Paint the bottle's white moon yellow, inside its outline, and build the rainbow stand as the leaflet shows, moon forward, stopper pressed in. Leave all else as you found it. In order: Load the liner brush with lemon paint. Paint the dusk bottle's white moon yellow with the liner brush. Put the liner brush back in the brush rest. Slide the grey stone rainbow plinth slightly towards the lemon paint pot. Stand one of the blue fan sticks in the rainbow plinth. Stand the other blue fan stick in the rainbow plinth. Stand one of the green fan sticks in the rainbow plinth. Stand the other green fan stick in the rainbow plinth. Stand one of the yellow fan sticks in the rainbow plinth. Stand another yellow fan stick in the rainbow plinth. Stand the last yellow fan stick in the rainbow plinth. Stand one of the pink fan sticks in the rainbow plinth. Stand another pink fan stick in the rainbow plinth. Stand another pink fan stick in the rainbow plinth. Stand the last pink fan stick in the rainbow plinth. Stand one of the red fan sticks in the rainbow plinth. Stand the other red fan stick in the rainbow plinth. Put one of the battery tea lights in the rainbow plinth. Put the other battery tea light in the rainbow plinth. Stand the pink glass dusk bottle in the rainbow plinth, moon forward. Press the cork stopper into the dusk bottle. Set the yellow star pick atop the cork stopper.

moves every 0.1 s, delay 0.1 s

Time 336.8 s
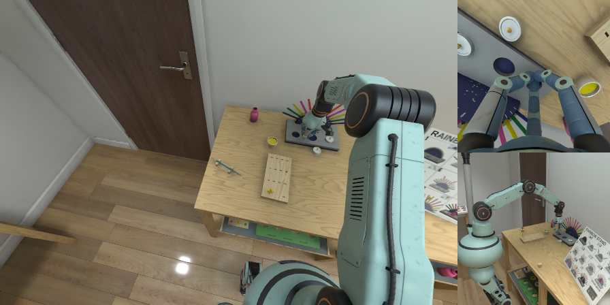C557 R593671382500600500401500510000t500493647i507504647m494504648e576562310 E512557

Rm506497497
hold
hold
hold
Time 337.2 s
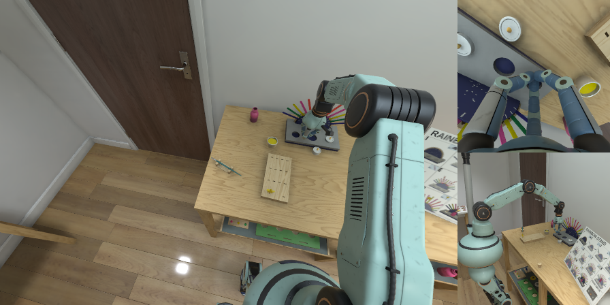C557 R593671382500600500401500510000t500493647i507504647m494504648e576562310 E512557

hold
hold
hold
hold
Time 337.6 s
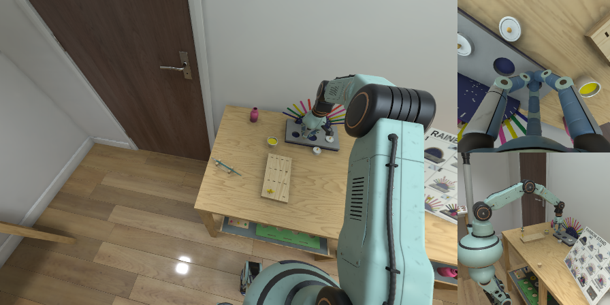C557 R593671382500600500401500510000t500493647i507504647m494504648e576562310 E512557

Rt500504498
R505500497500496500500t500501498i497498497m503499497
R513501490500490500500t500490499i506503499m493505499
R523502484500484500500t500478500i516509500m482511500
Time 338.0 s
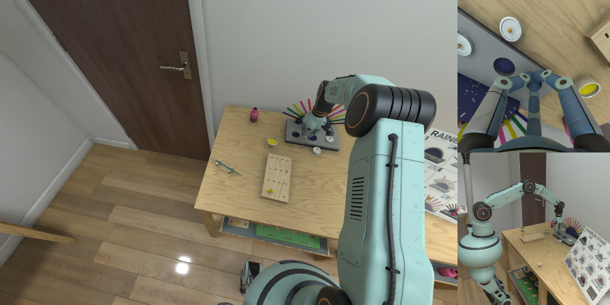C557 R594671382500600500400500508000t500493647i507504647m494504648e577562310 E512557

R531503478500478500500t500477500i519511500m479513500
R530503479500478500500m484509500
R525501483500482500500
R515501490500489500500m497501500
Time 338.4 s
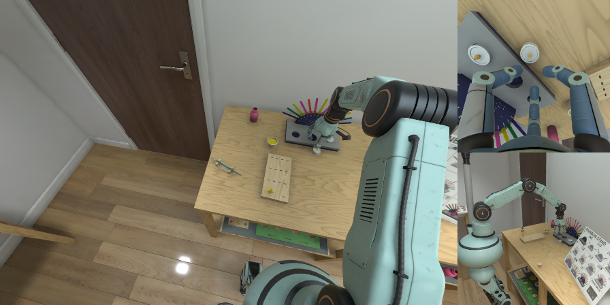C557 R605672374500600500402500479042t500470647i524513646m476516647e583558307 E512557

R506501496
hold
Rt500501500m500499500
hold
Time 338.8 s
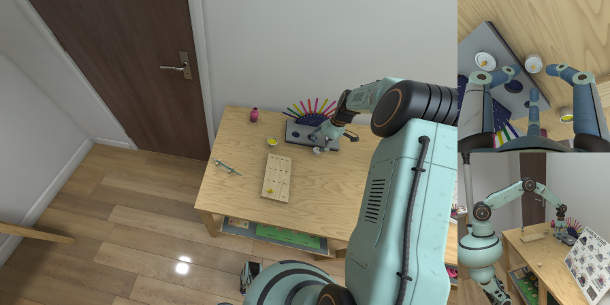C557 R609672371500600500405500470048t500468646i527515646m473517647e585558305 E512557

hold
Rm501499500
hold
hold
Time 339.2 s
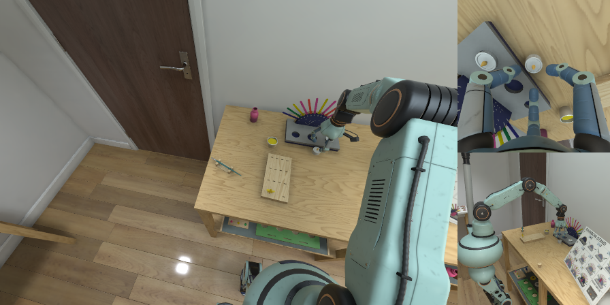C557 R609672372500600500405500470047t500469646i527515646m473516647e585558305 E512557

R500508499
R500517499
R500519500
R500516500
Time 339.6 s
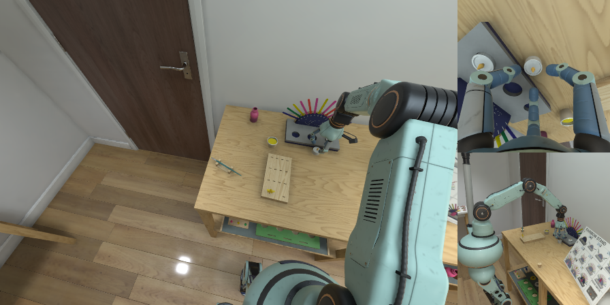C557 R609675371500600500405500470046t500469646i527515646m473515647e585560306 E512557

R500513500
R500512500
R500511500
R500510500
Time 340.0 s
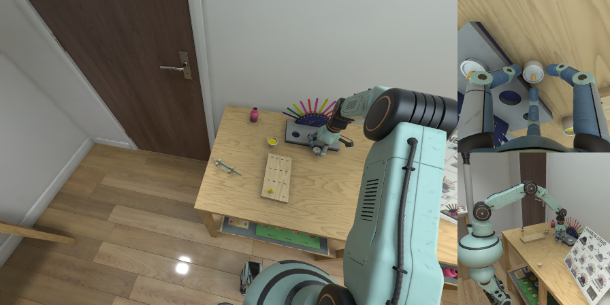C557 R609681371500600500405500470046t500469646i527515646m473515647e586564308 E512557

R500506500
Rm499500500
hold
Rt500504500i496498500m503497500
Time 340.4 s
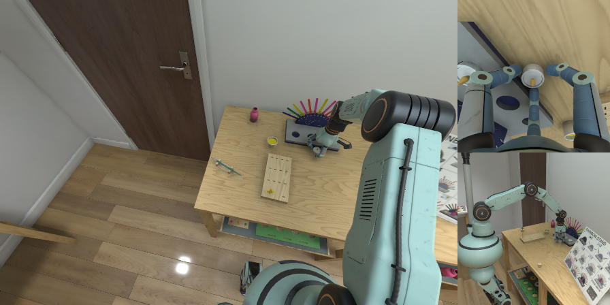C557 R609684371500600500405500470045t500469646i527515646m475516647e586565308 E512557

hold
Rt500504500i496498500m504497500
Rt500504500i496498500m504497500
Rt500504500i496498500m504497500
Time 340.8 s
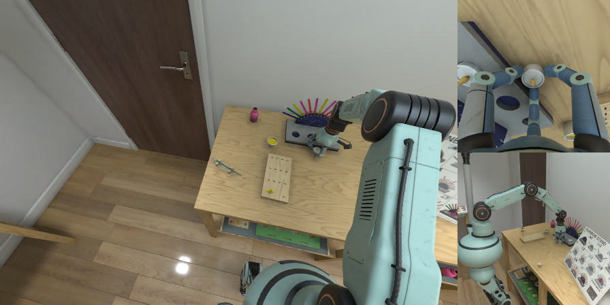C557 R609684371500600500405500470039t500472646i524514646m477514647e586565308 E512557

Rt500499500i496498500m500499500
Rt500502499i497498499m503497498
Rt500506498i493496497m508495496
Rt500509497i490495495m511494495
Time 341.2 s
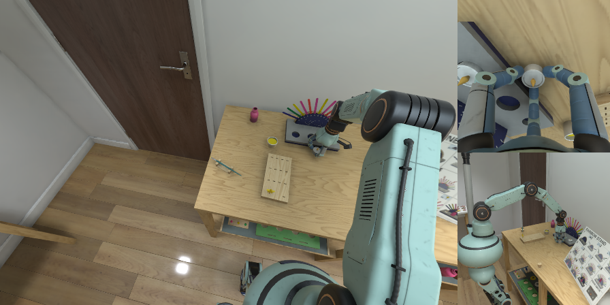C557 R609684371500600500405500470035t500473647i521512647m478513647e586566308 E512557

Rt500507498i493496497m509495497
Ri493496497
hold
Rt500507497m509495496
